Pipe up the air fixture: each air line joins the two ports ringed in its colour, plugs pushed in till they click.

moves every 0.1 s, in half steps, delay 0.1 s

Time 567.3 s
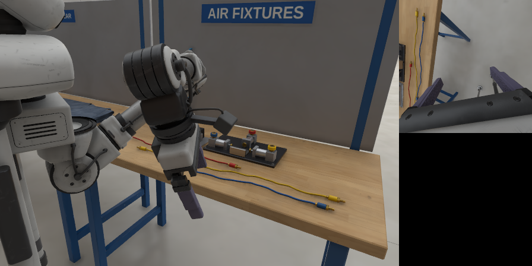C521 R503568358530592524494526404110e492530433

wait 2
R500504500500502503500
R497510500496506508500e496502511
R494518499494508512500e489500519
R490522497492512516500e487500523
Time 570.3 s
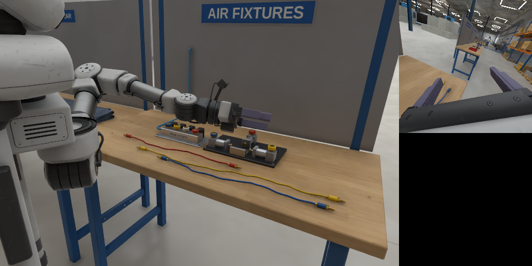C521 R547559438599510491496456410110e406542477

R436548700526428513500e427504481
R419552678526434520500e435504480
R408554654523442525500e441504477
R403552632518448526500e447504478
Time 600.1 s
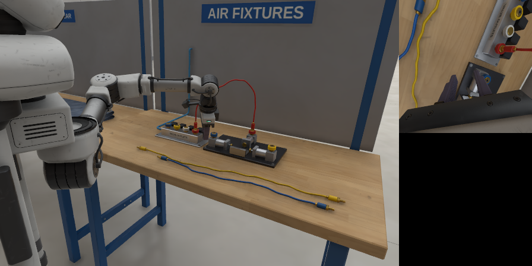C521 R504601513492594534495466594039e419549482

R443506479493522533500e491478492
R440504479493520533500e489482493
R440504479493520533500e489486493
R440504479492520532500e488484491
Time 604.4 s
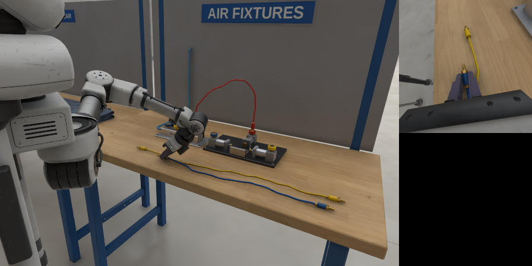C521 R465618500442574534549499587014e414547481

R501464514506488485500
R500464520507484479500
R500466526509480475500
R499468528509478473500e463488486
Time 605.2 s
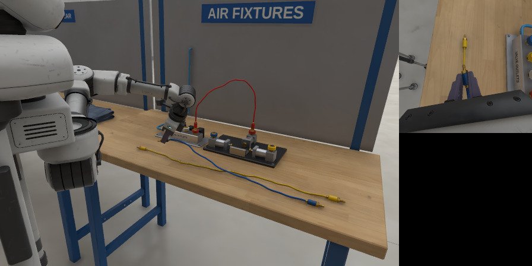C521 R466605510461587530521477595014e401543476

R500482538511478471500
R499484541511478471500e467506490
R499484541509476470500e470506491
R499484541509478470500
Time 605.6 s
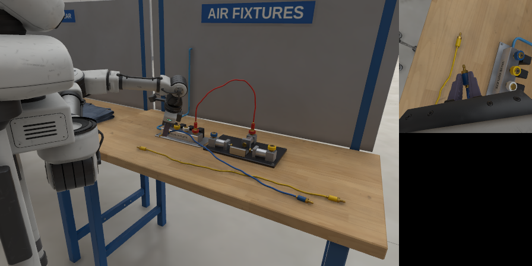C521 R466601519477592531496467594014e393545474

R501486543511478471500
R501486543511478471500
R499486544511478471500
R499486544509478470500
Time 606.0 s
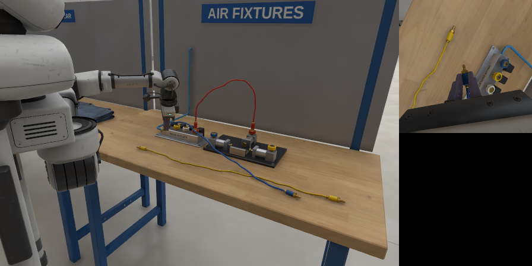C521 R465598527490593535476464590014e388548474

R499486544508478471500e478516495
R499484544509476473500e481512495
R501484543511476471500e481516495
R499484544511478471500e478520495
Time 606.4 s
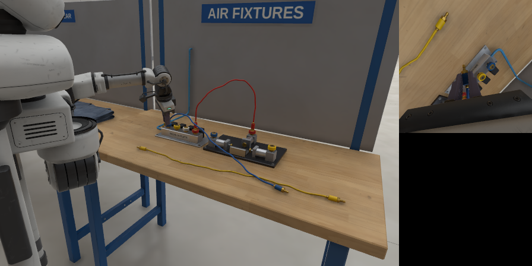C521 R465594538505591541450466580014e383552472

R500484546509478470500e482522496
R500484546509478470500
R497486545511478471500
R497488545511478471500
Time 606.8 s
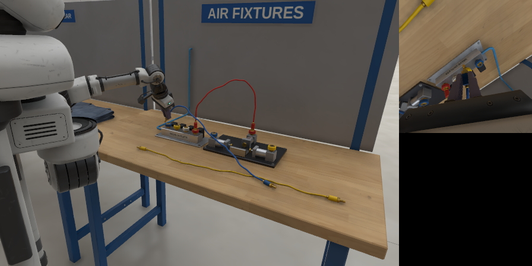C521 R465591548517585549432474568014e379557472

R497492545509478470500
R499494547509478470500
R497496548511476471500e489524499
R497498545509478473500e493522501
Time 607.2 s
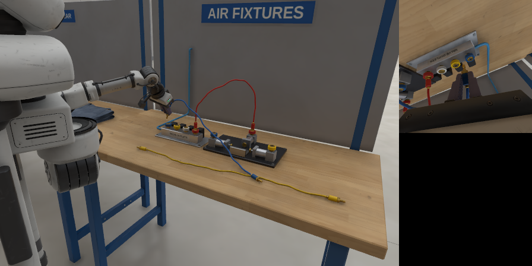C521 R464590558525577559417486554014e377563472

R495502539509480475500e493526501
R496508534507482477500e493530501
R499514524506488482500
R500516516504492489500
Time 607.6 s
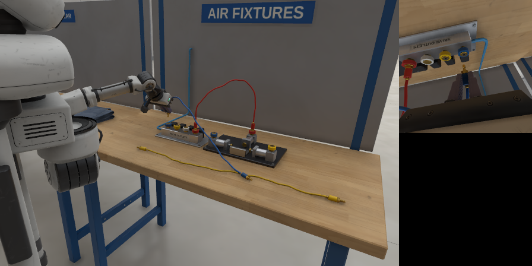C521 R463591565529570566410497543014e376568472

R501516507
R501512502
R500506500
hold
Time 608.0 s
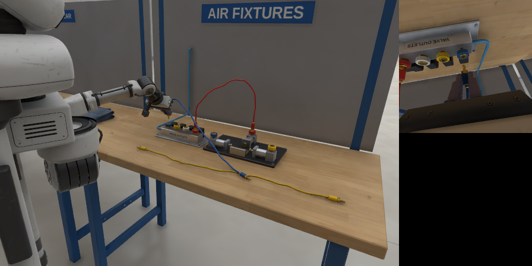C521 R464594566530568567409500541014e376571473

hold
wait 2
R500506500
R498512501
R497518502
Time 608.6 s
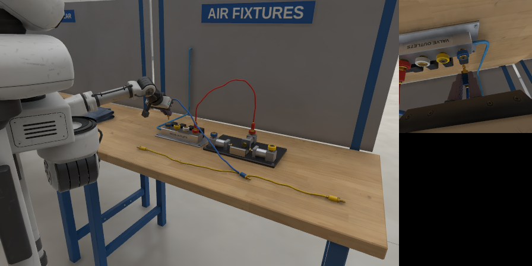C521 R463595566530568567409499541014e375572473

R497522502
R498524501
R500522500e495506497
R500522500
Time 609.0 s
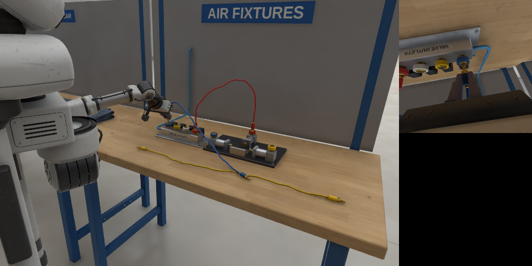C521 R463600567530568567409500541014e375575472

R500524500
R500532500
R500534500
R500538500497500500500
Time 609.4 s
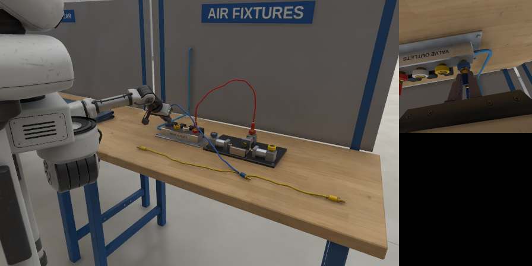C521 R463603567530567568409499541014e374576472

R500540500
R500542500
R500540500
R500528500
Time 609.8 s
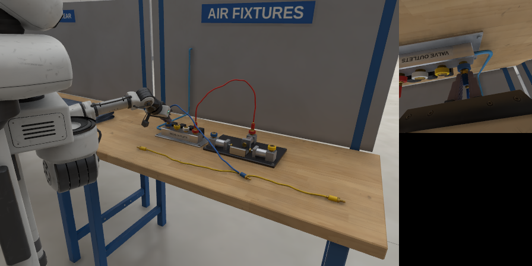C521 R463603567531564570409500541014e374579472

R500514500
R500504500e505484503
R500494500e504478502
Re504484502
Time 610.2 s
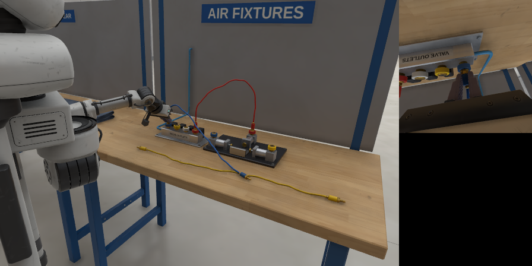C521 R463603567530567568409500541014e374576472

hold
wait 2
R500494497500500500526
hold
hold
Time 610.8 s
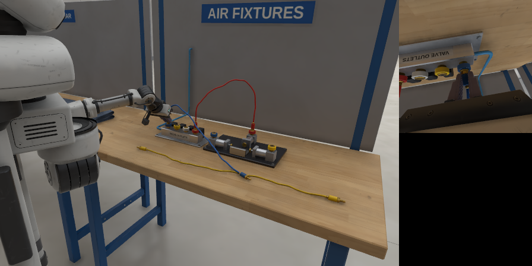C521 R463603567530568567409500541014e375576472

hold
R499494498
hold
hold
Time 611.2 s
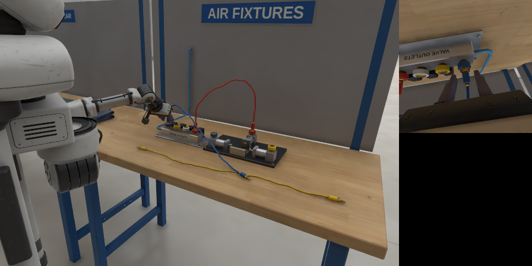C521 R463602567530568567409500541040e375575472

hold
hold
R500502500
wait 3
R497498492
R492492483
R488486469497498500500
